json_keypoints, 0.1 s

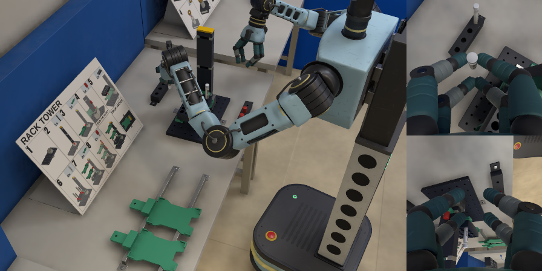R 422 -88 155, 3 37 -93, -100 8 0, 22, tips 19 -19 131, 19 19 131, -19 20 131, -19 -20 131. L 600 141 159, 44 -45 -77, -72 -69 -1, 8, tips 18 10 131, 19 -15 131, -19 -4 131, -19 7 131. Base. Camera -171 1162 1117, 38 -61 -70, -85 -53 0
{"right": {"points": [418.2, -132.8, 265.9, 442.8, -89.5, 154.7, 401.0, -86.1, 154.7], "thumb": [18.6, -19.2, 130.7], "index": [18.6, 19.0, 130.8], "middle": [-18.6, 19.8, 130.6], "ring": [-18.6, -19.9, 130.9]}, "left": {"points": [547.2, 195.9, 251.9, 589.9, 131.6, 158.9, 610.3, 151.1, 159.0], "thumb": [18.2, 9.7, 130.6], "index": [18.6, -14.7, 130.7], "middle": [-18.6, -4.3, 130.8], "ring": [-18.6, 7.0, 130.7]}, "base": [0.0, 0.0, 0.000]}

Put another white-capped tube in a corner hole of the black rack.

{"right": {"points": [418.1, -132.5, 265.9, 443.0, -89.5, 154.7, 400.9, -86.1, 154.6], "thumb": [18.6, -18.9, 130.6], "index": [18.6, 18.9, 130.4], "middle": [-18.6, 20.4, 130.6], "ring": [-18.6, -19.7, 130.8]}, "left": {"points": [498.1, 250.8, 266.9, 536.2, 183.6, 174.5, 552.2, 195.6, 174.7], "thumb": [18.2, 1.9, 128.0], "index": [18.6, -2.2, 125.6], "middle": [-18.6, 8.0, 124.7], "ring": [-18.6, -5.4, 125.0]}, "base": [0.0, -0.2, 0.000]}
